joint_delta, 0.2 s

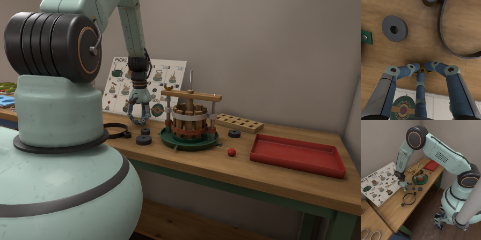R joints -19 47 98 -3 31 -54, 489 168 22, 0 0 -100, 25 97 0, 11, tips 0 -11 145, 14 9 144, -11 5 146. Torso joints 315. Base. Camera -321 -384 366, 86 39 -32, 42 -91 2

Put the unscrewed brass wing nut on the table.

R502508501500488499489t500501499i498500499m505497497 B500500500
